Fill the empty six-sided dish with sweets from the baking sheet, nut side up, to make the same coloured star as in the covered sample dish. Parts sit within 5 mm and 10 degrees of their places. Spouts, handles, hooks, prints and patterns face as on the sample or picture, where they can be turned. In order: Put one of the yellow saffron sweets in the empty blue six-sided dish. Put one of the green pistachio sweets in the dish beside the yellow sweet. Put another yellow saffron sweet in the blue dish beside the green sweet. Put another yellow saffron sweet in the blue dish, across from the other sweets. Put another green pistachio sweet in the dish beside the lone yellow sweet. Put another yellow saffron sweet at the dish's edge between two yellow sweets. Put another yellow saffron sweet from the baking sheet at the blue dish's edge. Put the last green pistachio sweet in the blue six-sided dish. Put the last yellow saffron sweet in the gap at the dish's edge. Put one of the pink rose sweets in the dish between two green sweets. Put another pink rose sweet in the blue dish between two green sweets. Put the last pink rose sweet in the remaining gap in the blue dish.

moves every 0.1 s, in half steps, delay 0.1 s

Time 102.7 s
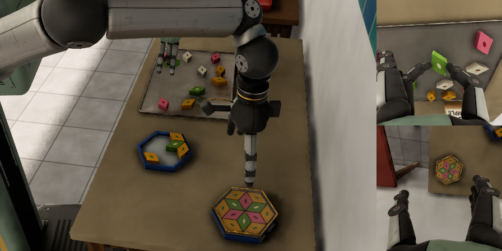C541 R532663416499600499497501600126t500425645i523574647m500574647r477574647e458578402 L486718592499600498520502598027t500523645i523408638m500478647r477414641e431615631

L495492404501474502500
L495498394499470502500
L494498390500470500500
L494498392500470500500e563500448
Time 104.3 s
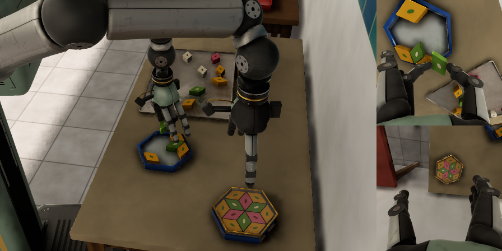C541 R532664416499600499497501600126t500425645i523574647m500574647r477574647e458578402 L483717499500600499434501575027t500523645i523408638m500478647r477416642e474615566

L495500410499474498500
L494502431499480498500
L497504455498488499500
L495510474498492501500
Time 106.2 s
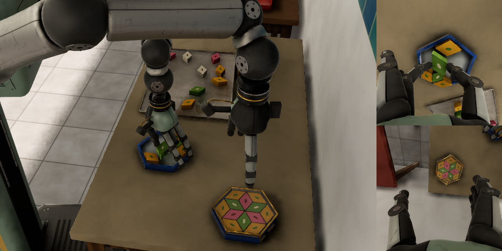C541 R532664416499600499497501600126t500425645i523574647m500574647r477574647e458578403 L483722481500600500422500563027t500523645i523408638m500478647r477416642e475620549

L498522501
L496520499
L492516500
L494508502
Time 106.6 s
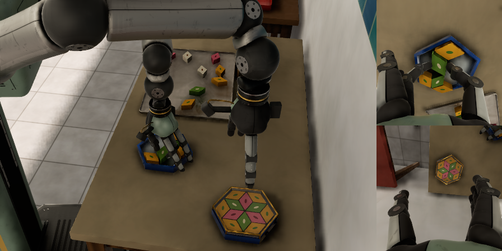C541 R532664416499600499497501600126t500425645i523574647m500574647r477574647e458578403 L482726481500600500422500563027t500523645i523408638m500478647r477416642e475623548

hold
L499500502
hold
hold
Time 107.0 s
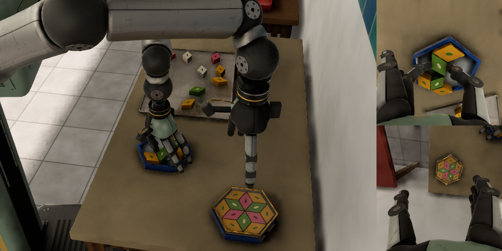C541 R532664416499600499497501600126t500425645i523574647m500574647r477574647e458578403 L482727481500600500422500563027t500523645i523408638m500478647r477416642e475624548

hold
L498500501t500497499m500505499
Lt500501500m500501500
Lm500499500
L497500503t500501500
Lt500501500m500499500
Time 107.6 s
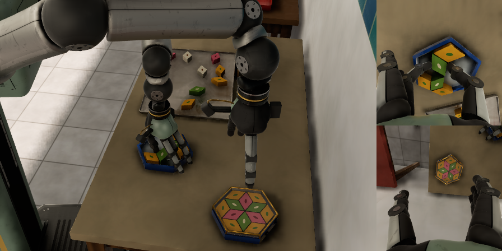C541 R532664416499600499497501600126t500425645i523574647m500574647r477574647e458578403 L482727481500600500422501563031t500524645i523408638m500476647r477416642e475624548

L499496502m500499500
L499480502t500505500i500499499m500495500r500499499
L499464502t500508500i500494496m500492500r500491494e503474505
L501462512499504498500t500509500i500495496m500492500r500487491
L504470524500508500500r500487491
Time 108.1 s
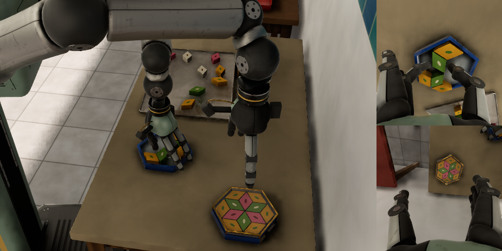C541 R532663416499600499497501600126t500425645i523574647m500574647r477574647e458578402 L482722481501600499422501563041t500529645i523408638m500471647r477412640e475620549

L511478549500514500500i500496497r500490492
L519486572500520500500i500496497r500493495
L526494590500528500500i500496497
L528498600498532501500i500496496r500497498e491482585
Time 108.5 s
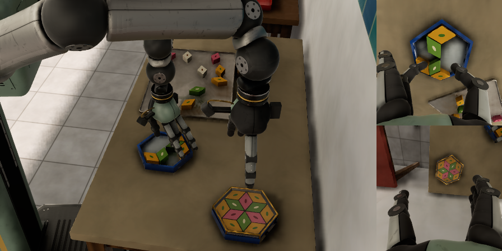C541 R532664416499600500497500600126t500425645i523574647m500574647r477574647e458578403 L486719493501600499431501572049t500534645i523404635m500467647r477399630e475616562

L527498604500532500500i500496496e487478584
L527498603500532500500e483480577
L529498602500532500500
L528498600500532500500
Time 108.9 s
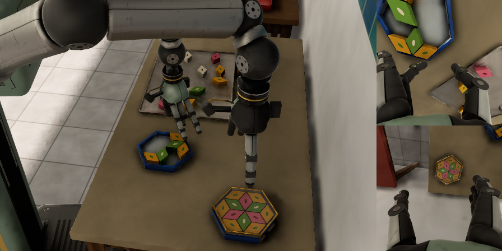C541 R532664416499600499497501600126t500425645i523574647m500574647r477574647e458578402 L492719515500600498450502587049t500534645i523404635m500467647r477397629e471611580

L529498604500532500500
L529498602500532500500
L523500587500528500500e478488543
L517506566502522499500
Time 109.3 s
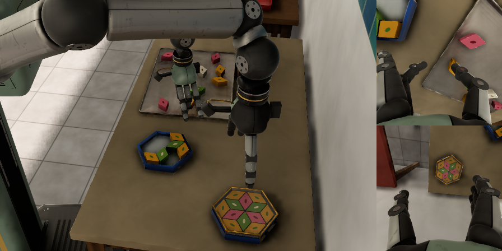C541 R532663416499600499497501600126t500425645i523574647m500574647r477574647e458578402 L498719537500600498472502596049t500534645i523404635m500467647r477397629e465609595

L512508544502514499500
L505514528500508500500
L501514512500504500500
L499512504
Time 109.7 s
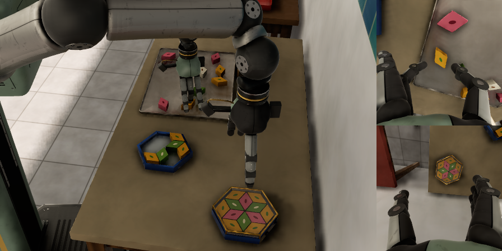C541 R532664416499600499497501600126t500425645i523574647m500574647r477574647e458578402 L501721545499600498481502598049t500534645i523404635m500467647r477397629e463610598

L498508501
hold
hold
hold
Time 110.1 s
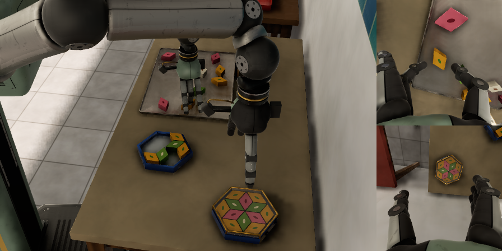C541 R532664416499600499497501600126t500425645i523574647m500574647r477574647e458578402 L501723545500600498481502598049t500534645i523404635m500467647r477397629e463611597

hold
hold
L499500498
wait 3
L496512501500502500500t500496500i500494494m500504500
L496526501500504500500t500493500m500507500
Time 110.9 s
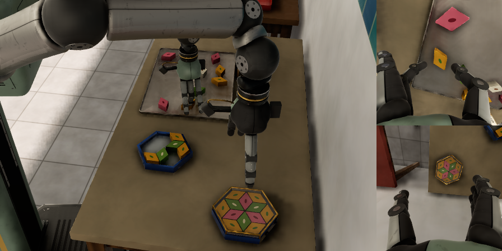C541 R532664416499600499497501600126t500425645i523574647m500574647r477574647e458578402 L501723545500600498482502598049t500534645i523404635m500467647r477397629e464611597

L498526501500504500500t500489500m500511500
L498518501t500488500m500512500
L498510501t500496499m500502499
L498504501t500495499i500497497m500507498r500502501
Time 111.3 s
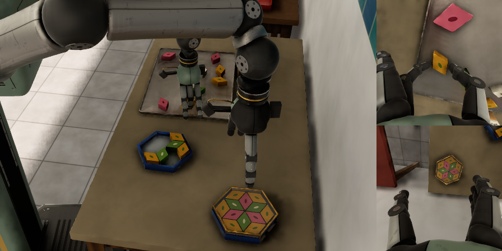C541 R532664416499600499497501600126t500425645i523574647m500574647r477574647e458578402 L501728545499600498484502599031t500526645i523402634m500477647r477397629e465614596

Lt500495498i500501500m500508497r500505504
Li500502502r500506505
L498500501i500502502r500505504
hold
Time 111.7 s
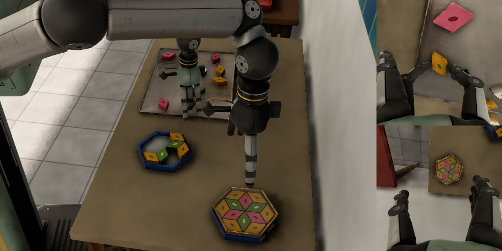C541 R532663416499600499497501600126t500425645i523574647m500574647r477574647e458578402 L501729545499600498484502599028t500524645i523406637m500478646r477405636e465614596

Li500501500r500501500
Li500501501
L498496501i500502501r500499499
L498478501i500504503
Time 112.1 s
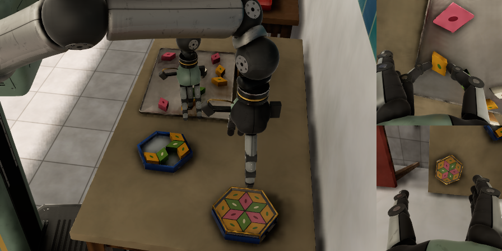C541 R532664416499600499497501600126t500425645i523574647m500574647r477574647e458578402 L501729545499600498484502599028t500524645i523407637m500478646r477411640e465614596

L498456499i500503502
L495448489500502500500
L491454473500504500500
L489468449500506500500e515480463
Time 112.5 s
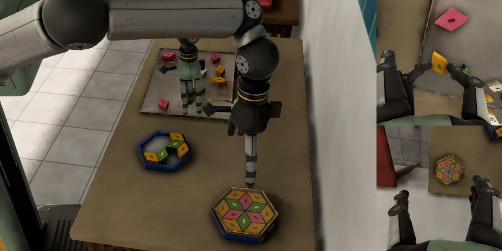C541 R532663416499600499497501600126t500425645i523574647m500574647r477574647e458578402 L500721543499600498485502599028t500524645i523410639m500478646r477411640e464609596

L487482427500510500500i500501500
L482492408500512500500
L479498396500514500500i500502501
L478500392500514500500i500504502e529504412
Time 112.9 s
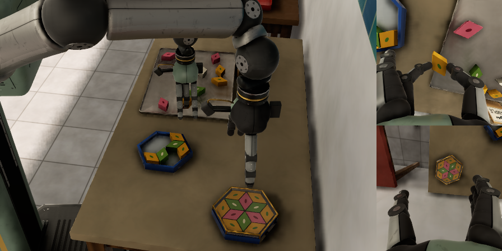C541 R532664416499600499497501600126t500425645i523574647m500574647r477574647e458578402 L498717526499600498492502600028t500524645i523412640m500478646r477411640e469608583

L478498392500514500500
L478498392500514500500
L477498390498514499500
L477498390498514499500e508508403
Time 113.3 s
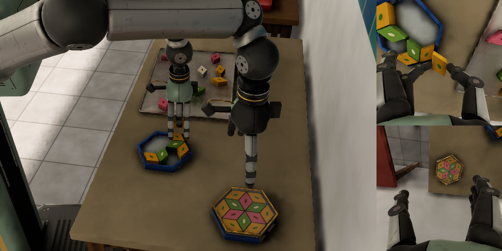C541 R532664416499600499497501600126t500425645i523574647m500574647r477574647e458578402 L493717502499600499503501600028t500524645i523415641m500478646r477411640e474610563

L479498398500514500500
L481500412500512500500
L484502432498510499500
L490506455498508499500
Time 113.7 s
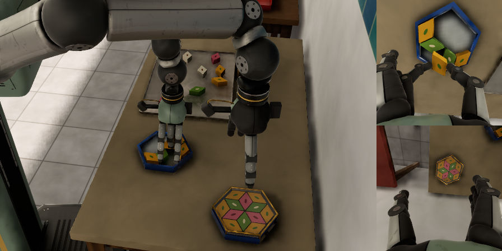C541 R532664416499600500497500600126t500425645i523574647m500574647r477574647e458578403 L490718481499600499513501599028t500524645i523415642m500478646r477411640e474611545

L493508473
L495508489
L498506499
L499504502
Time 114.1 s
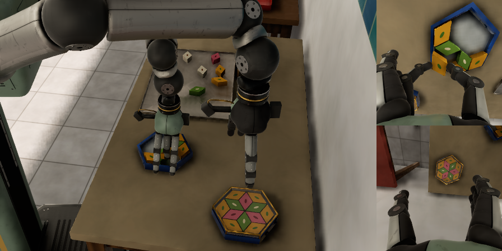C541 R532664416499600499497501600126t500425645i523574647m500574647r477574647e458578403 L489720476499600498515502599028t500524645i523415642m500478646r477411640e473613542

L499502502
hold
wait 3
L499498504
hold
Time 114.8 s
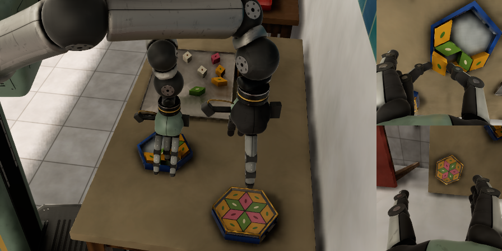C541 R532664416499600499497501600126t500425645i523574647m500574647r477574647e458578403 L489720476499600498515502599028t500524645i523415642m500478646r477411640e473614542

hold
L497498503
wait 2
L498504501
L498508501502500499500
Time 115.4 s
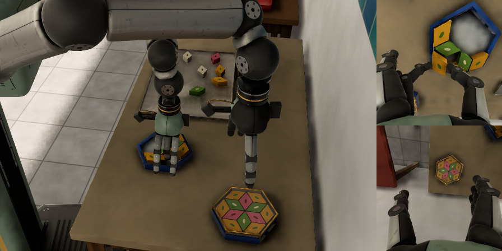C541 R532664416499600499497501600126t500425645i523574647m500574647r477574647e458578403 L489720476499600498515502599028t500524645i523415642m500478646r477411640e474614542

L499510502
L499510502
L497508503
L495508503
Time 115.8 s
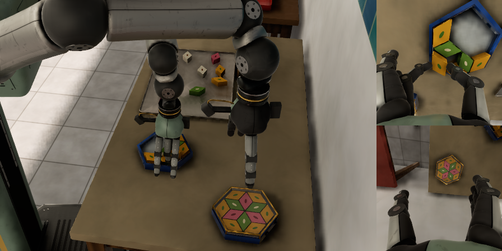C541 R532664416499600499497500600126t500425645i523574647m500574647r477574647e458578403 L489723476499600499515501599028t500524645i523415642m500478646r477411640e474615541

L495508503
L496510501
L498508501
L496508499
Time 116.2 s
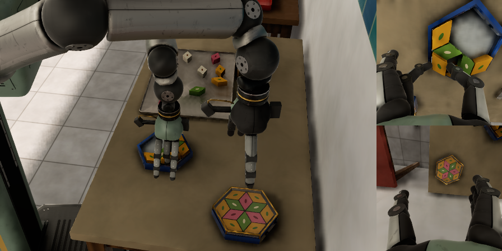C541 R532664416499600499497501600126t500425645i523574647m500574647r477574647e458578403 L488725476499600499515501599028t500524645i523415642m500478646r477411640e474617540

L496506499
L496504499
hold
hold
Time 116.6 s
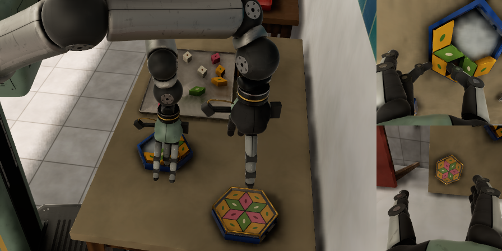C541 R532664416499600499497501600126t500425645i523574647m500574647r477574647e458578403 L488727476499600499515501599028t500524645i523415642m500478646r477411640e474618540

hold
L499500502t500498499m500503499r500498499
L499502502t500501500m500501500r500499500
Lm500499500
hold
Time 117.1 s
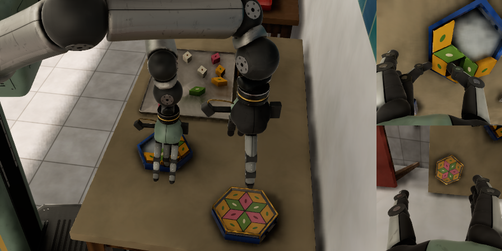C541 R532664416499600499497501600126t500425645i523574647m500574647r477574647e458578403 L488727476499600499515501599029t500525645i523415642m500478646r477411640e474618540

Lt500501500m500498500
L498496501m500498500
L498480501t500505500i500499499m500494500e500484500
L499464502t500509500i500491494m500491500r500493495e498472501
L501462512i500487491m500492500r500494496
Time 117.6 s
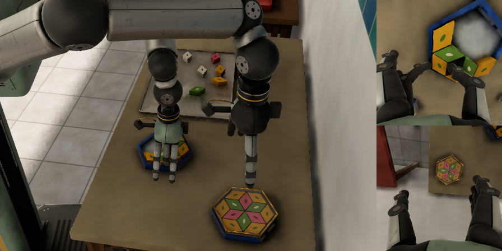C541 R532663416499600499497501600126t500425645i523574647m500574647r477574647e458578402 L488724476499600499515502599036t500527645i523415641m500474646r477412641e473615540

L505468526501498502500i500486491r500489492
L517478547498494501500i500490493r500493495
L524488568498494501500i500494496
L533494586500492500500i500498498r500496496
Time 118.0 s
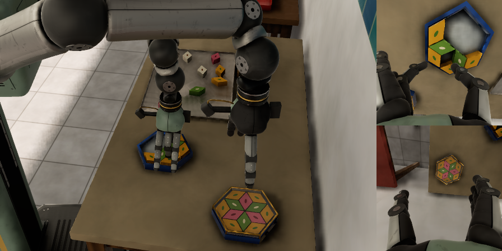C541 R532664416499600500497500600126t500425645i523574647m500574647r477574647e458578403 L491719483499600498513502599049t500534645i523399631m500468646r477403634e474611550

L536498596500490500500r500495495
L536498598498490501500r500495495e496492580
L536498598498490501500i500499499e493490574
L537498600500490500500
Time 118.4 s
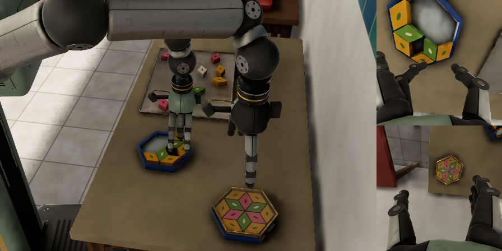C541 R532664416499600499497501600126t500425645i523574647m500574647r477574647e458578402 L499719503499600497506503600049t500534645i523398630m500468646r477399630e473609567

L539498599500490500500
L538498598500490500500
L536498598499490498500
L537500600499490498500e483496552
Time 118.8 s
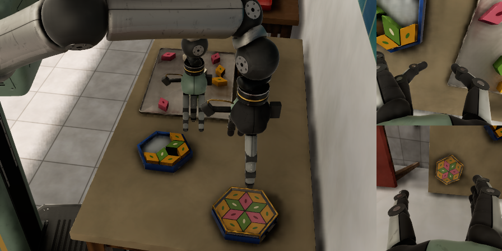C541 R532664416499600499497501600126t500425645i523574647m500574647r477574647e458578402 L507718524499600497498503600049t500534645i523398629m500468646r477398629e470609582

L537498600500490500500
L538496596500492500500
L538498598498490501500
L536500598498490501500
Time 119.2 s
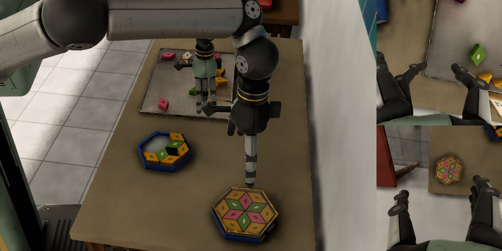C541 R532663416499600499497501600126t500425645i523574647m500574647r477574647e458578402 L516718545500600496491504600049t500534645i523398629m500468646r477398629e466609592

L536498598500490500500e488520532
L537498600500490500500
L535498594500490500500
L530502581499492498500e498522507
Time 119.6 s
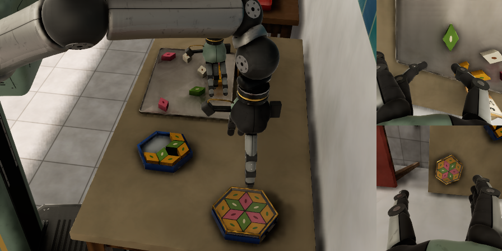C541 R532663416499600499497501600126t500425645i523574647m500574647r477574647e458578402 L524719566499600495484505599049t500534645i523398629m500468646r477398629e463612599

L523504562499494498500e501526502
L515510542e504524499
L509514525502498499500
L501516512
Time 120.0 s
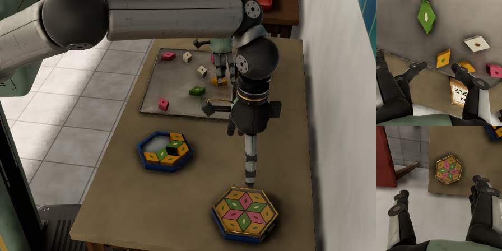C541 R532663416499600499497501600126t500425645i523574647m500574647r477574647e458578402 L529720579500600494480506598049t500534645i523398629m500468646r477398629e463616600

L499512502
L498508499
L498504499
hold
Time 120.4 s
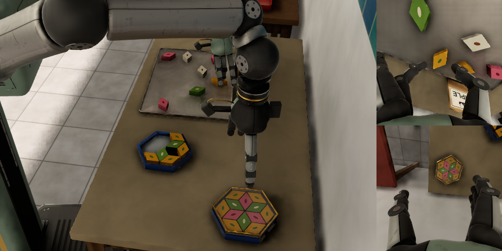C541 R532664416499600499497501600126t500425645i523574647m500574647r477574647e458578402 L529723579500600495480505598049t500534645i523398629m500468646r477398629e463618599

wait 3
L498498499
L497498497
hold
hold
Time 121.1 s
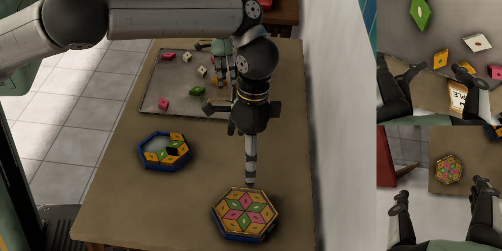C541 R532663416499600499497501600126t500425645i523574647m500574647r477574647e458578402 L529723579500600495480505598049t500534645i523398629m500468646r477398629e463618599

hold
L498512501t500497500m500503500
L498526501t500493500m500506500
L496526501t500490500m500510500
L498518501t500488500m500511500
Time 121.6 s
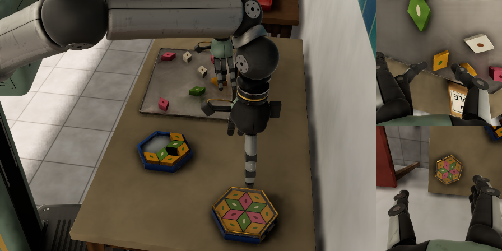C541 R532663416499600499497501600126t500425645i523574647m500574647r477574647e458578402 L529727579500600495480505598042t500531645i523398629m500471646r477398629e464620598

L498510501t500488500m500511500
L496504499t500497499i500501501m500504499r500500501
Lt500497499i500506505m500506498r500503503
Lr500506505
